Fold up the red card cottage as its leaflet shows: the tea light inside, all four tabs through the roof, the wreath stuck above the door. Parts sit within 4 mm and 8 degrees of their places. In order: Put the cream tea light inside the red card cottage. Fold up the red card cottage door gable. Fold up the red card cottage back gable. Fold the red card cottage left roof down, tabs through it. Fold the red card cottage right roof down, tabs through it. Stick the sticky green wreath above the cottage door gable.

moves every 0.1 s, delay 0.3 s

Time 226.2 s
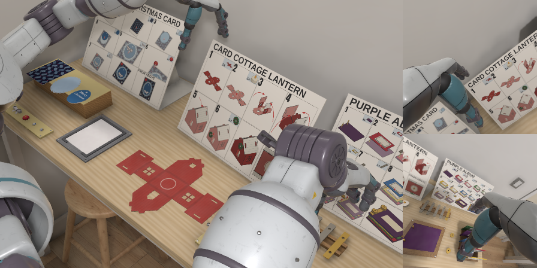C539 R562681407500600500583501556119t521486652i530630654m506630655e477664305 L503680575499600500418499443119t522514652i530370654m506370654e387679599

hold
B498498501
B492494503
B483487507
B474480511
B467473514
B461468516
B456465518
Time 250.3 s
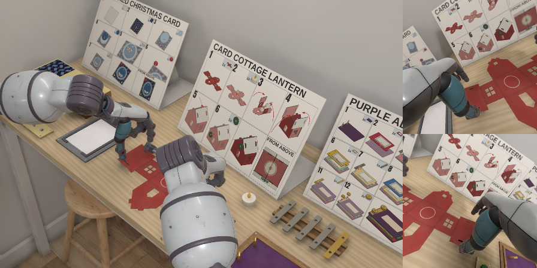C539 R503740479495600505569500573072t521496653i521621654m508554593e508721349 L455740527505600495434500425056t521494653i522390654m508446593e325713538

hold
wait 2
R503500500500498500500t500506501i500492502 L501500500499500499500i500501500
R507499500500495499500t500509501i500488502 L502500499498500497500t500498500i500503500
R513498501500490499500t500512501i500486501 L503500497496500495500t500495500i500505500m500500499
R517497502500486499500t500511500i500488500 L504500496494499494500t500498500i500502500m500499500
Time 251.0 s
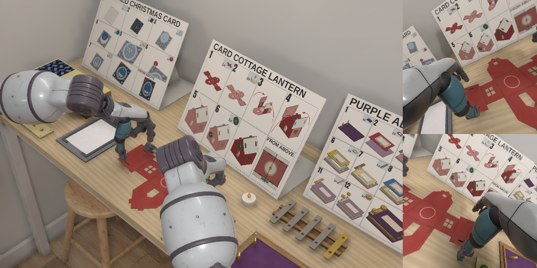C539 R503740479495600505568500573083t521488652i521628653m508554593e508721348 L455740526506600495434500425056t521494653i522390654m508446593e325713538

R522497502500481499500t500511500i500490500 L505500495492499492500i500501500
R525497502500479499500t500511500i500490499 L506501494492499490500t500493500i500508500m500500499
R527497502500478499500t500510499i500489493 L506501494491499489500t500499500i500502500m500501500e487508497
R526497502500477498500t501510494i502489488 L507501493491498489500t500496500i500504500
R527497502500477498500t502511486i503490484 L507500494490498489500t500498500i500503500
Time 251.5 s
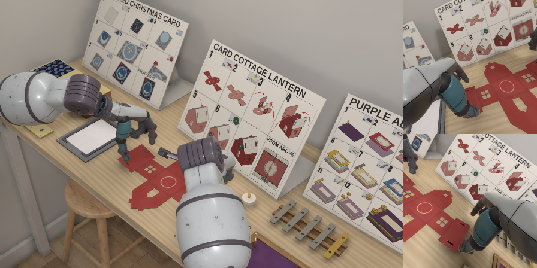C539 R512739480496600503547500589055t521506653i521608654m508554593e509718345 L458740524517597485435500424050t521491653i522395654m508445593e321717537

R527497502500477498500t502511482i501497492 L507501493490499490500t501490500i501510500m500500497
R527496503500478499500t501505489i501497492 L506502494491499490500t500499500i500501500m500499500
R525497503500478499500t500504492i500499498 L506502494492499490500t500498500i500502500
R523500502500480499500t500502497i501498497e501493515 L505504494493499491500i499500500m500500502
R520502501500483498500t501502498i500499499 L504505496494499493500t500493500i500508500m500500499
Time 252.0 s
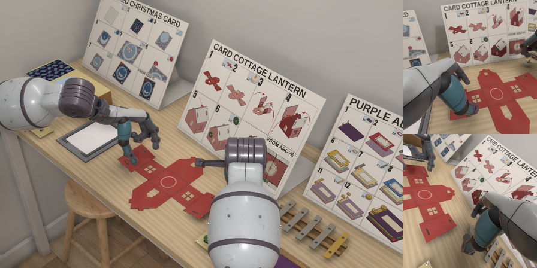C539 R527737481498600501504499600031t524522636i524593637m508554593e509716348 L462741520536588469437499423038t522483653i522403655m508446592e316722535

R514505501500488498500 L503507497496499495500t500499500i500501500m500500501
R509509501499492499500 L501510499t500498500i500501500m500500501
R505511500 L501509499499500499500i500497500m500500501
R502510500 L500509500
R500509500 L500506500
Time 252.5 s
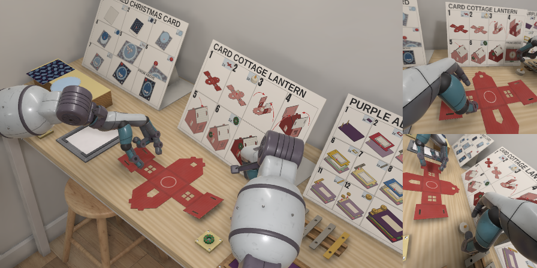C539 R535739482500600500481500598028t525525634i524592635m508554593e509714354 L464744518544582464438499422035t521481653i522405655m508446593e312727533

R500506500 L500504500
hold
hold
hold
hold
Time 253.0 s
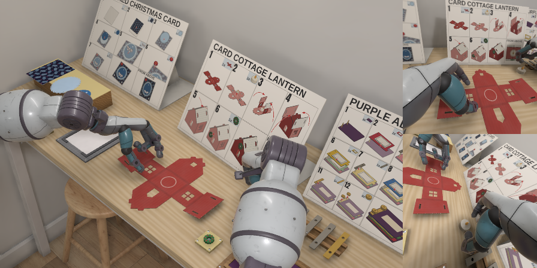C539 R535742482500600500481500598028t525525634i524592635m508554593e509716354 L464746518544582463437498422035t521480653i522404655m508446593e312728532

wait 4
R498502502500499500500 L499500500
R496506505 L499501500
R495511506 L498504500
R496516506 L499507501
R498519503 L499509501e497500500
R500520501 L500509500
R501517500 L500508500
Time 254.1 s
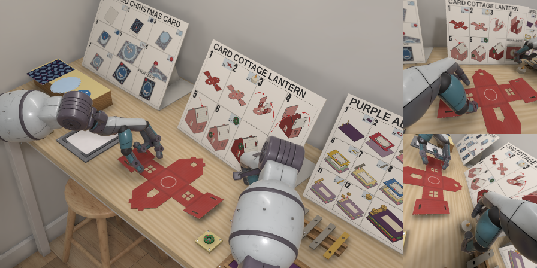C539 R533746484500600500480500598028t525525634i524592635m508554593e508718355 L464747518544582463437498422035t521480653i522404655m508446593e311728532

R500512500 L500505500
R500507500 L500503500
hold
hold
R500500500 Li499500500
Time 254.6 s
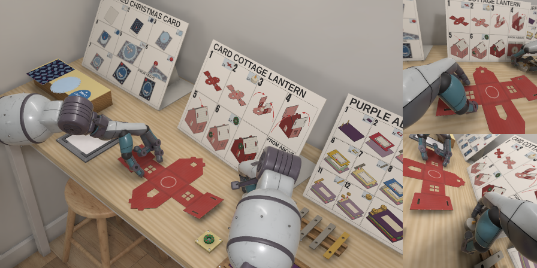C539 R533753484500600500480500598028t525525634i524592635m508554593e507721355 L464750518544582463437498422035t521480653i522404655m508446593e310729532

hold
L500502500
L500503500
hold
L500504500
hold
Li499499500
Lt499501500
Ri500498500 Lt499499500i499501500
Rt500503500i501495500 Lt499495500i500505500
Ri501495500 Lt500491500i501509500
Rt500504500i501495500 Lt499488500i501512500
Rt499504500i500495500 Lt499489500i501512500
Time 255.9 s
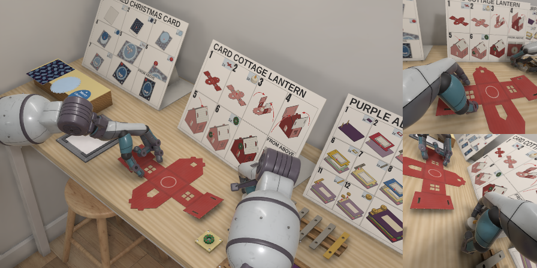C539 R533753484500600500480500598027t525525634i525590635m508554593e507721355 L464750518544582463437499422035t522480653i521404655m508446593e310729532

Rt499504499i500495500 Lt499489500i501511500
Ri501495500 Lt499498499i500504499m500500499
Rt500499499i500499499 Lt499495498i501507498m500500497
Rt501501499i501498498m500500499 Lt499491497i501510497m500501496
Rt501504499i500496498m500499496 Lt499491498m500500496
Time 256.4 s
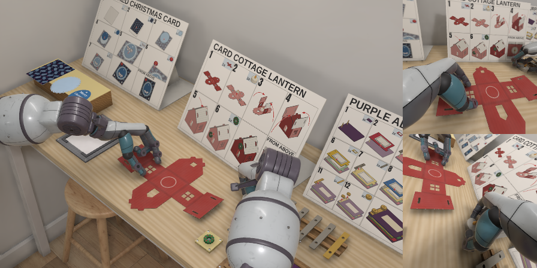C539 R533753484500600500480500598018t524530633i526583636m508554593e507721355 L464750518544582463437499422025t523474654i522411656m508446593e310729532

L500503500m500500496
Rt500505499i500494499m500500496 Lm500500496
Rm500500496
Ri501493498m500500496 Lm500500496
Rm500500496
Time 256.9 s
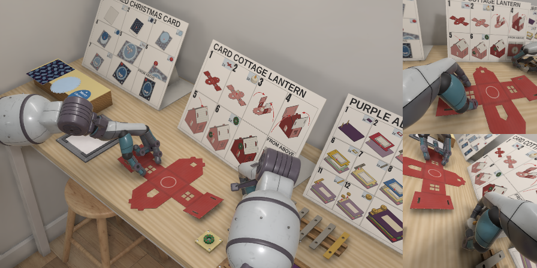C539 R533753484500600500480500598017t525531633i526583635m508553588e507721355 L464750518544582463437499422026t523475653i523411655m509446586e310729532

Rm500500496 Lm500500496
hold
Rt500504498m500500496 Lm500500497
hold
Lm500499498
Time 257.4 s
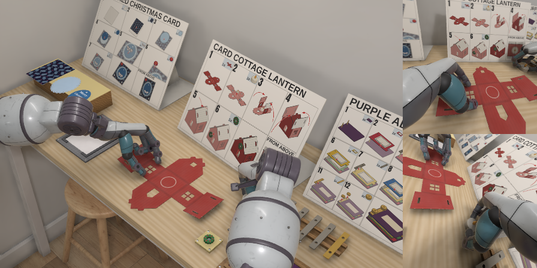C539 R533753484500600500480500598017t525531634i526583635m508554582e507721355 L464750518544582463437499422026t523475653i523411655m509446582e310729532

R500501501m500502499
hold
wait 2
R500498500
R500493500
R499487501
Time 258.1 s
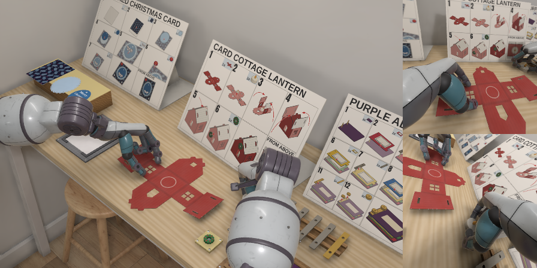C539 R533753484500600500480500598018t525531634i526583635m508555579e507721355 L464750518544582463437499422026t523475653i523411655m509445579e310729532

R496483502e503490501
R487482505
R478483508t500503499i501494498m500500499
R465489512t500501499i501496498
R457495514m500500502
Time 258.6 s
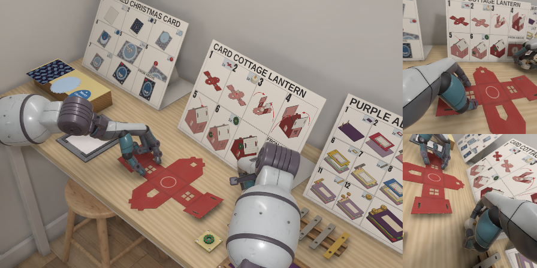C539 R531747485500600500480500598017t525531633i526583635m508555579e508718355 L464750518544582463437499422026t523475653i522411655m509445579e310729532

R451499516t500502499i501495498
R449500517e498502510
R448501518t500503499i501494498m500500499
R449500517
R449501517t500504498i501493498
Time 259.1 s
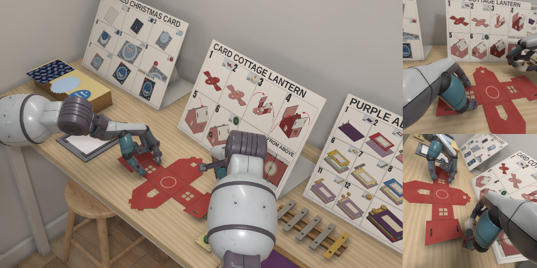C539 R510744492500600500480500598018t525531634i526583635m508555581e507719359 L464750518544582463437499422026t523475653i522411655m509445579e310729532

R450501517501499501500
R456505515
R464509512m500500499
R476512508e496504509
R485513505t500502499i501495498
